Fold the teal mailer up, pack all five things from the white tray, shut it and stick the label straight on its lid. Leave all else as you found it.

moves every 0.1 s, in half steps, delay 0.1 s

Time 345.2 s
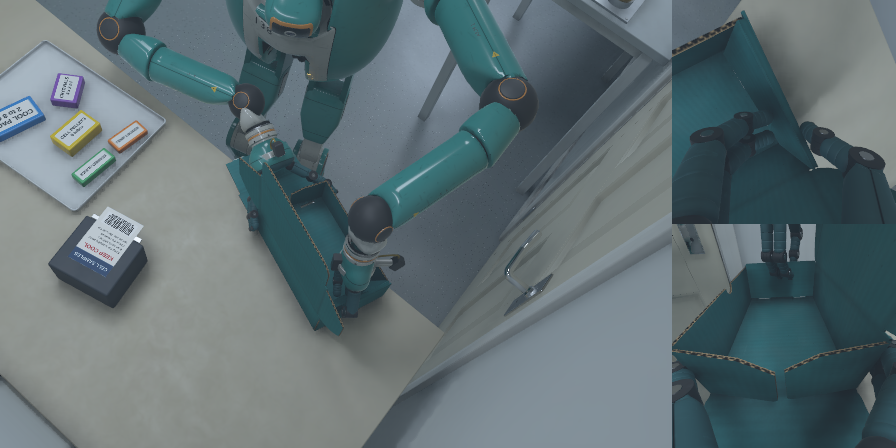C563 R523769386547534418413498450126t500409635i512589637m488589637e431750471 L547762339501596472503472404028t500526645i512479645m488481645e603688401

Rt500503502 L499506497478502501500t500500499i500497501m500496501
L503506499479508499500t500500499
L505504499481516500500t500500501i500499500m500497500
R501500498500502500500 L505504499483520501500i500499500
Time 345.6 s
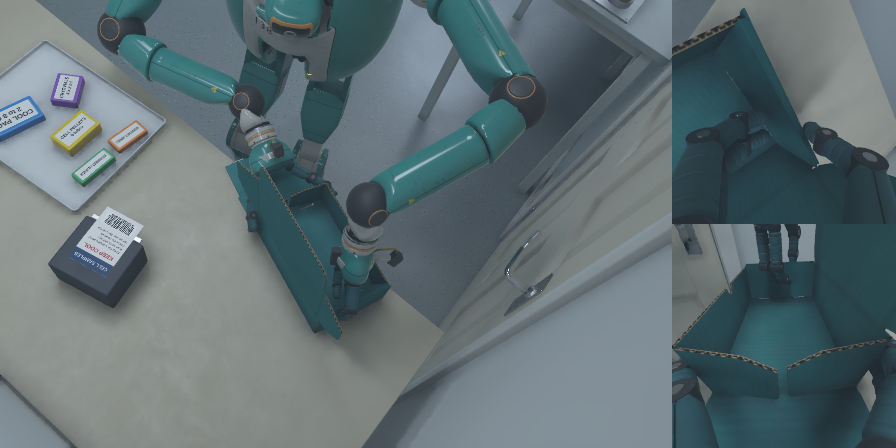C563 R523769386546534418413498451126t500410636i512590637m488589637e431750471 L547763338499591458497458409034t500528645i512476646m488478646e607687403

L505502499486522501500
R500500500 L503502499492514502500t500499499
Rm500501500 Lt500499499
hold
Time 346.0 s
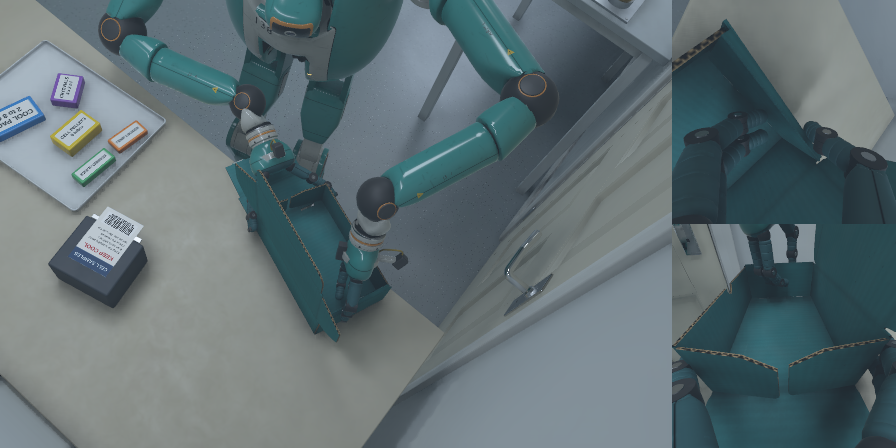C563 R523768386545534418413498451126t500410636i512590637m488589637e432751471 L548763338493588452488452413037t500529646i512475646m488476646e611688405

hold
Lm500499501
Lt500499500
L500498500
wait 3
L500500500496504500500
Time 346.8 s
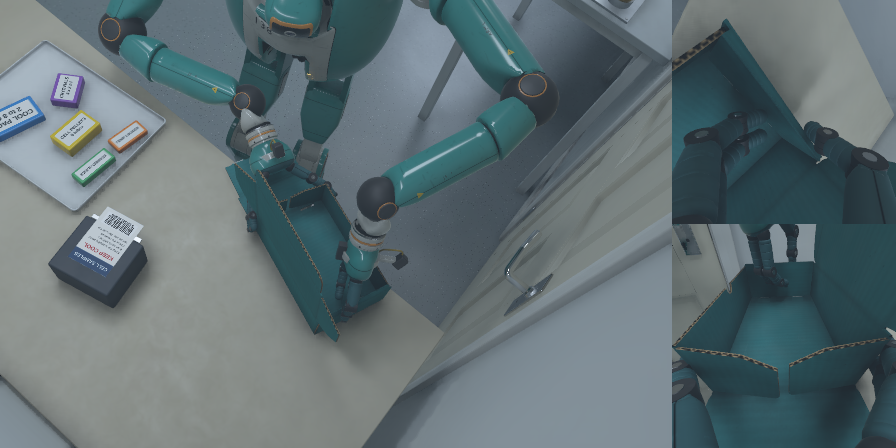C563 R523768386545534418413498451126t500410636i512590637m488590637e432751471 L548763338493588452488452413038t500530646i512475646m488475647e611688405

L502500501493508500500
L503500499490510501500
L501500498489510503500
L500502500492510502500
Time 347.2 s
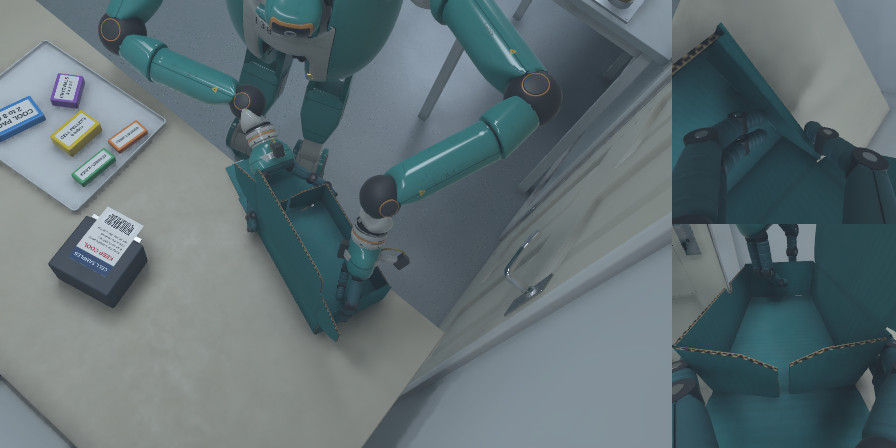C563 R523768386545534418413498451126t500410636i512590637m488590637e432751471 L548763337490585448484447417038t500530646i512475646m488475647e614688406

L502502501490510501500
L502500501489510503500
L500500500492508502500
L500500500495504501500
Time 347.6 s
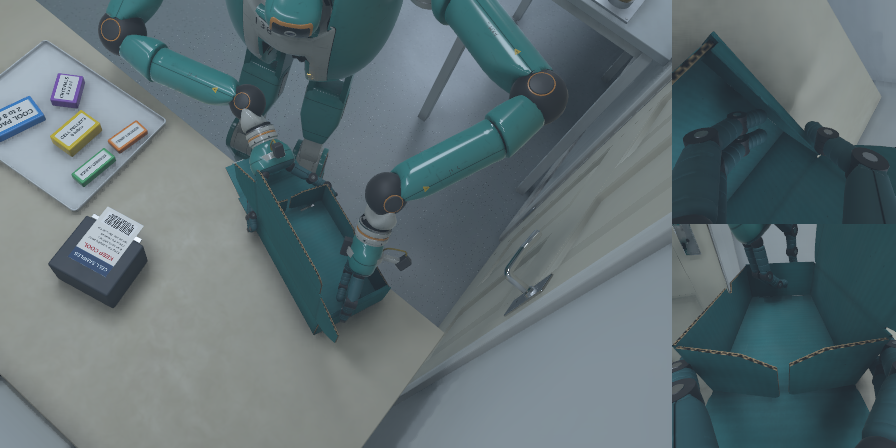C563 R523768386545534418413498451126t500410636i512590637m488590637e432751471 L548763337484581443479441422039t500530646i512474647m488475647e617689407

L500500500497502501500
hold
hold
L500500500496504500500
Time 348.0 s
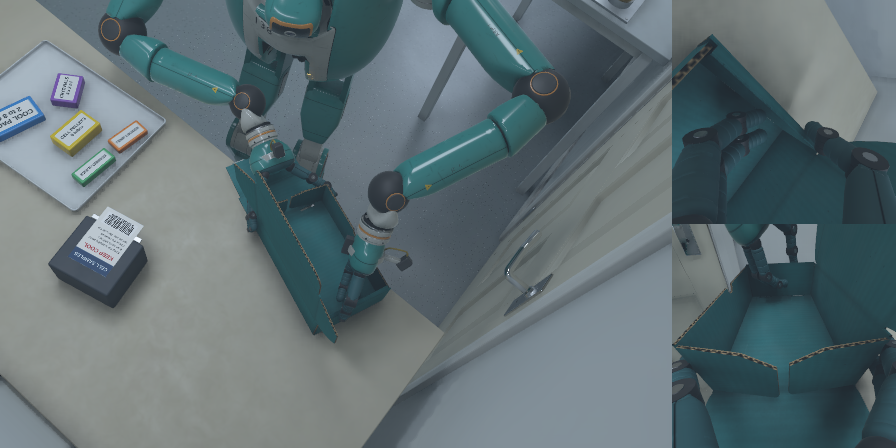C563 R523768386545534418413499451126t500410636i512590637m488590637e432751471 L548763338483580442478440423039t500530646i512474647m488475647e617689408

L499500502492506502500
L501500503492508502500
L501500503493510503500
L501500503493510503500e510494506
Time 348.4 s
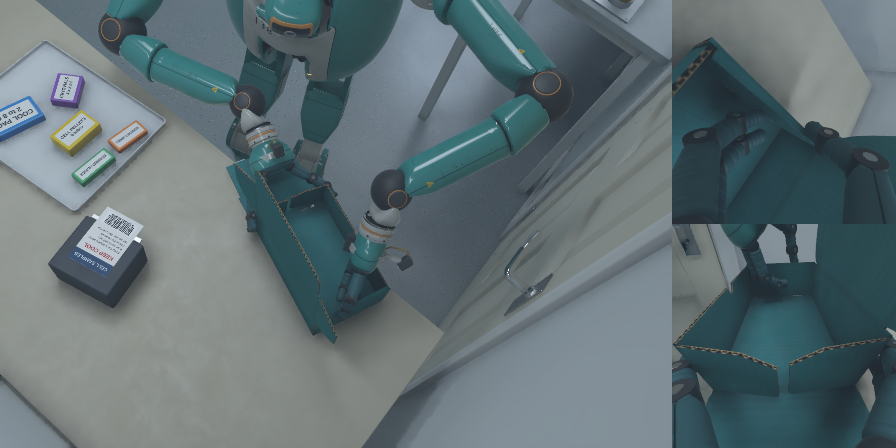C563 R523768386545534418413499451126t500410636i512590637m488590637e432751471 L548762338479576439475435428039t500530646i512473647m488475647e620689409

L501500503495510501500
hold
hold
hold
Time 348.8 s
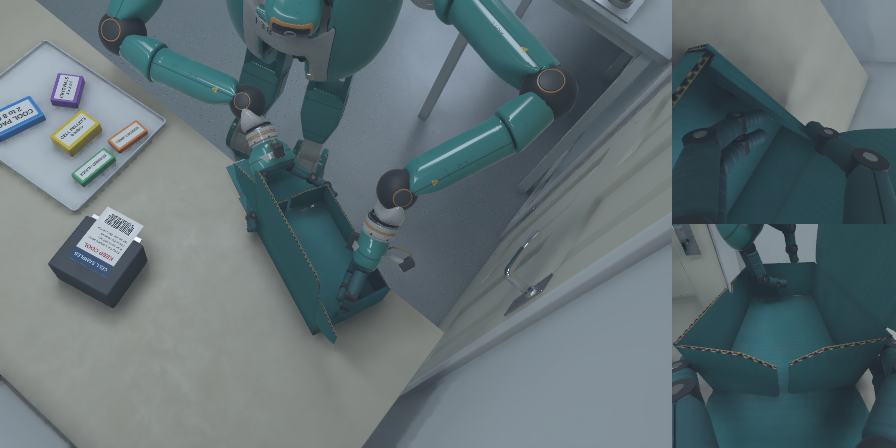C563 R523768386545534418413499451126t500410636i512590637m488590637e432751471 L548762338476575438473433430040t500531646i512473647m488475647e621688410

L500500500498504499500
L499500502497508501500
L501500503497510501500
L501500503500510500500
L500504500500508500500
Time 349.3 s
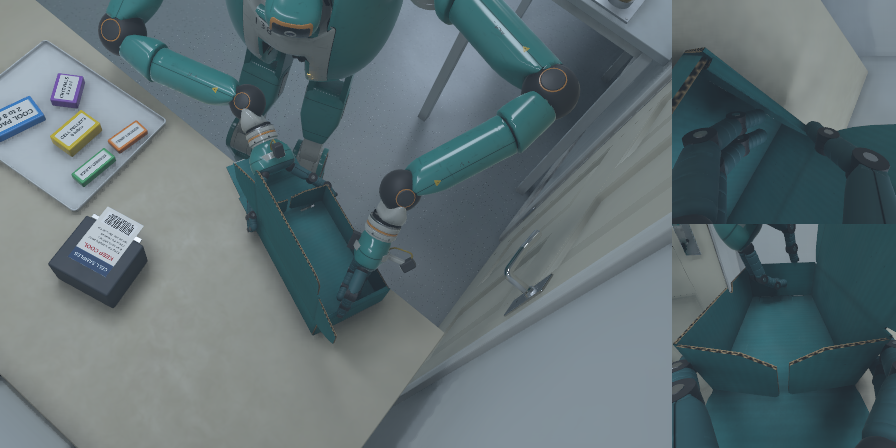C563 R523768386545534418413499451126t500410636i512590637m488590637e432751471 L548762339472574439469432433040t500531646i512473647m488475647e622688411

L500506500500506500500
L499506502501504498500
L499508502
L499508502501502498500
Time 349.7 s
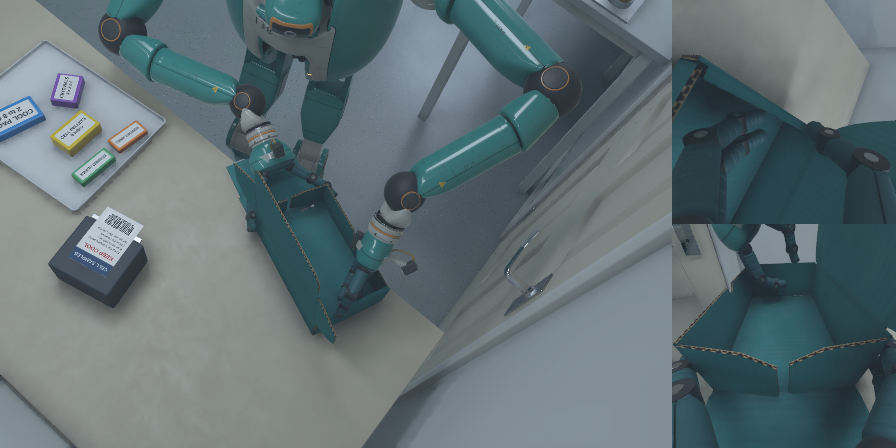C563 R523768386545534418413499451126t500410636i512590637m488590637e432751471 L548762339470574440467433434040t500532646i512474647m488475647e622688411

hold
hold
L499502502503502499500
L499500502503504499500
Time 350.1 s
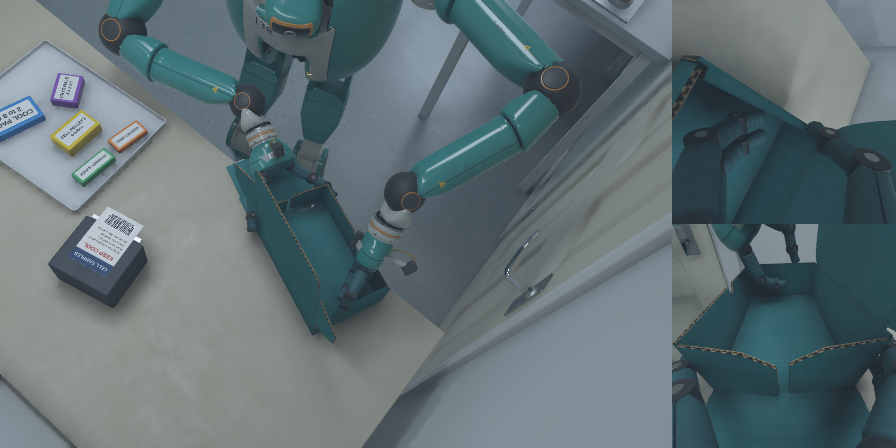C563 R523769386545534418413499451126t500410636i512590637m488590637e432751471 L548763339470574440467433434041t500532646i512475646m488475647e623688411

L497498501501506498500
L497500501501508498500
L499502502
L499506502501504498500
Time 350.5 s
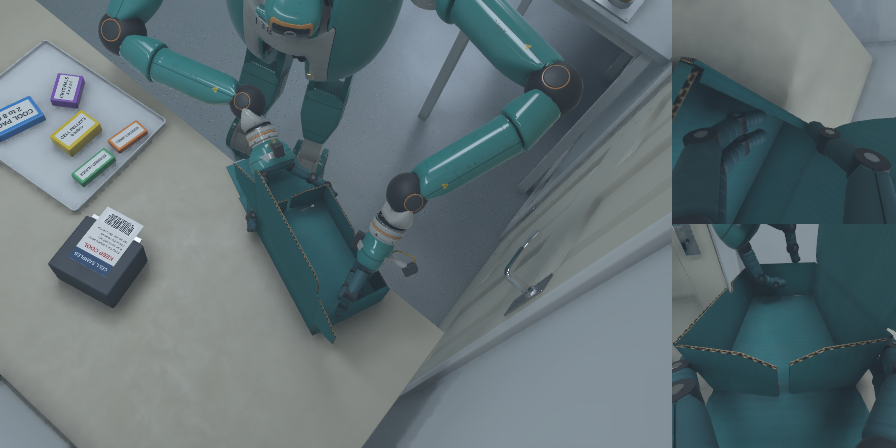C563 R523768386545534418413499451126t500410636i512590636m488590637e432751471 L548762339467575442464433435041t500532646i512474647m488475647e623687411

L499508502501504498500
L499510502
L499510502503502499500
hold
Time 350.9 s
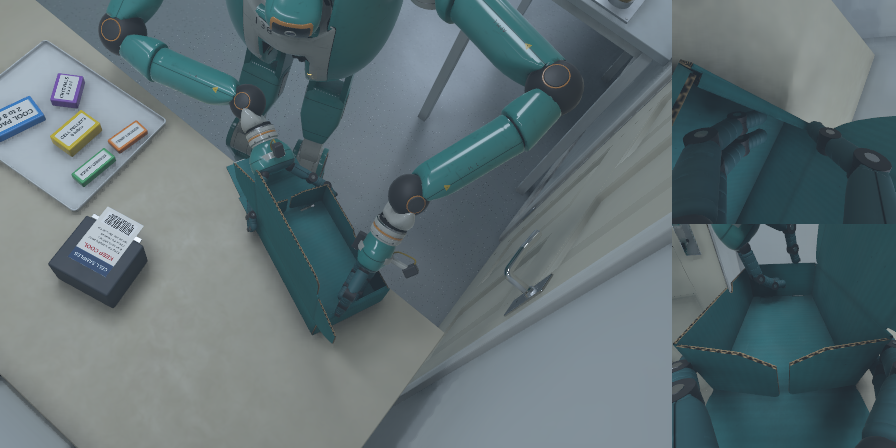C563 R523768386545534418413499451126t500410636i512590636m488590637e432751471 L548763339467575443463434435041t500533646i512475646m488475647e623687411

hold
hold
L499512502
L499514502502502497500
hold
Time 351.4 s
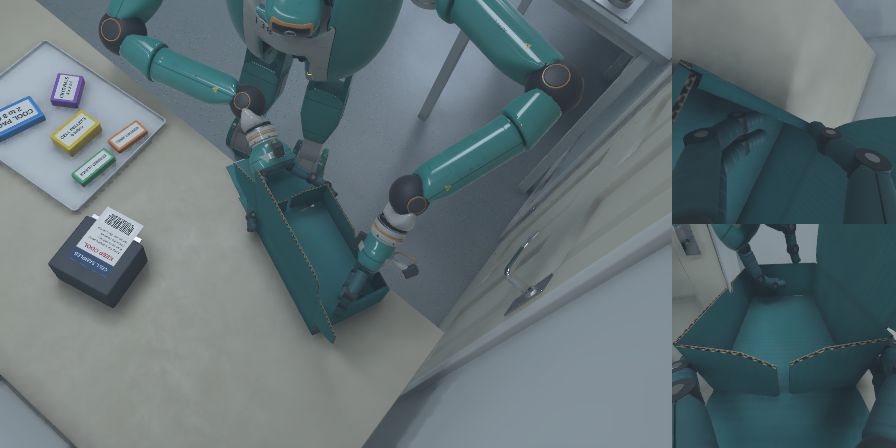C563 R523768386545534418413499451126t500410636i512590636m488590637e432751471 L548763339466575443462434435042t500534646i512475646m488475647e623687411

L499516502504502498500
hold
L499516502
hold
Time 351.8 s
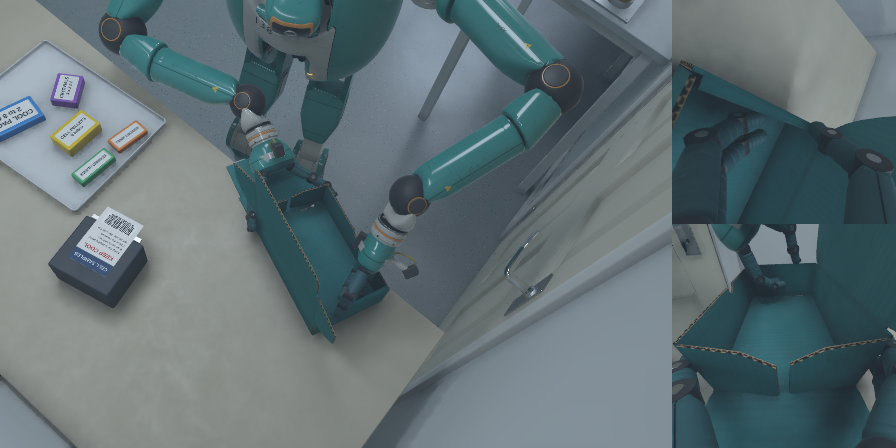C563 R523768386545534418413499451126t500410636i512590636m488590637e432751471 L548763339466575443462434435042t500534646i512475646m488475647e623687411

hold
L497512501
L497508501502498497500
L496504500501496498500
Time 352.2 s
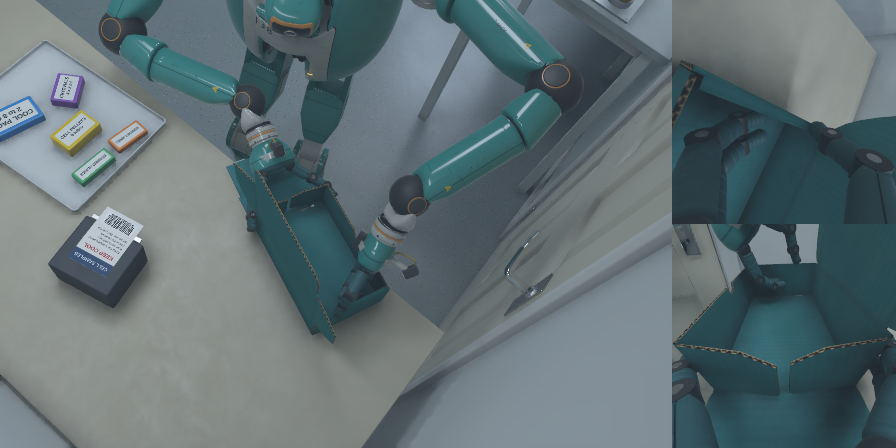C563 R523769386545534418413499451126t500410636i512590636m488590637e432751471 L548763339466575443462434435042t500534646i512475646m488475647e623687411

L496502500500496500500
L498498499500496500500
L498496499
L498498499500498500500
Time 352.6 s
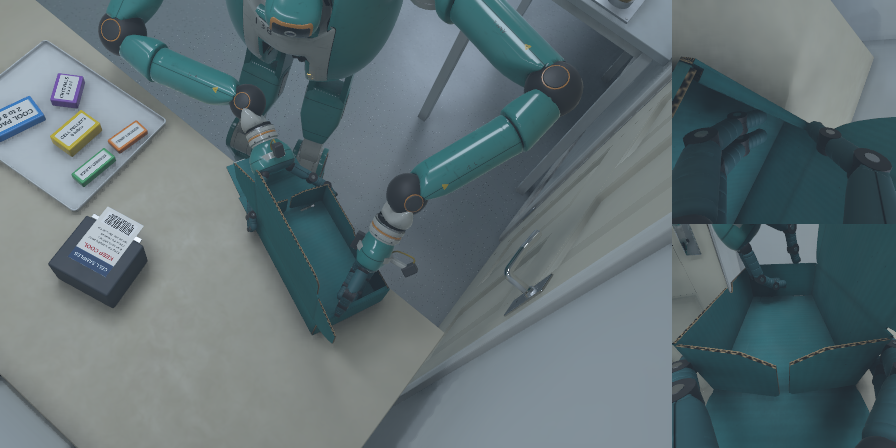C563 R523769386545534418413499451126t500410636i512590636m488590637e432751471 L548762339468575442464433435040t500532646i512475646m488475647e622687411

hold
L500502500i500501500
hold
hold
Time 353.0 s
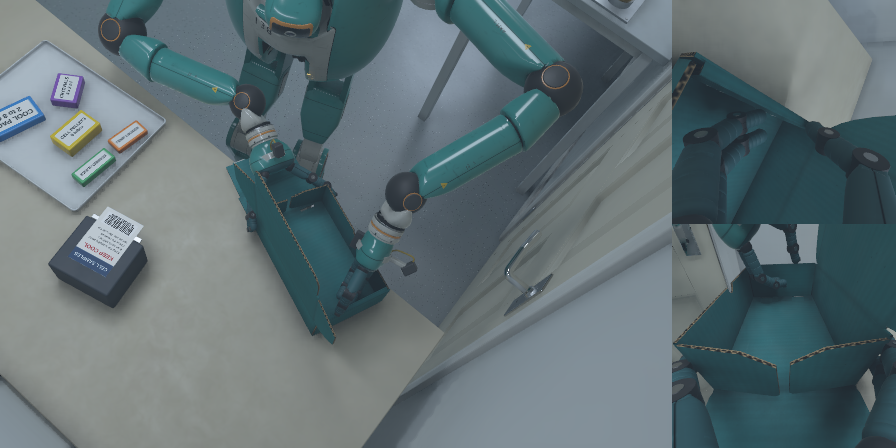C563 R523768386545534418413498451126t500410636i512590636m488590637e432751471 L547762339468574441465433434039t500531646i512474647m488475647e622687411

hold
L500504500501502498500
L503506499501504498500
L503508499500504500500
L503510499
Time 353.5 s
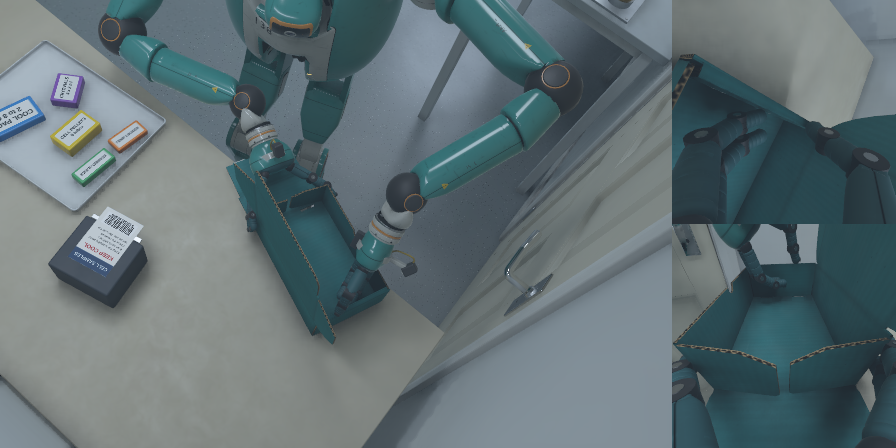C563 R523768386545534418413498451126t500410636i512590636m488590637e432751471 L547762339467575442463433435040t500531646i512475647m488475647e623687411

L502510501500504500500
L502510501501504498500
L502512501
L502514501504502498500
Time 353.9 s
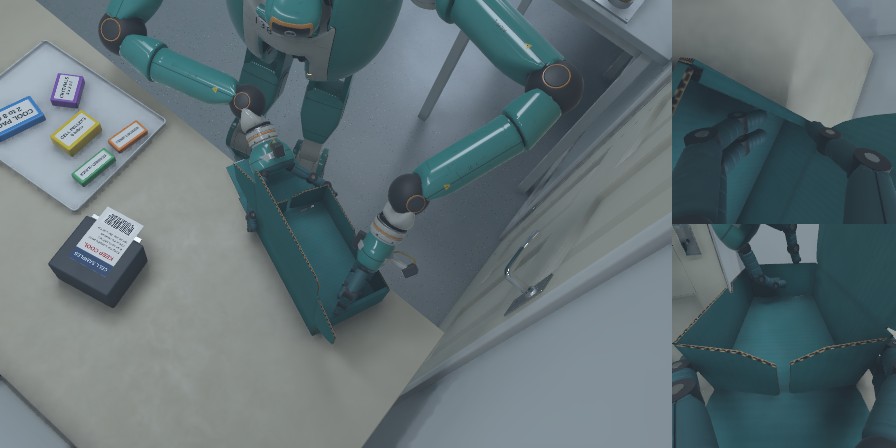C563 R523768386545534418413499451126t500410636i512590636m488590637e432751471 L548762339466574442462433436041t500533646i512475647m488475647e623687411

L502516501504504498500
L502516501504504498500
L502518501
L502520501507502497500
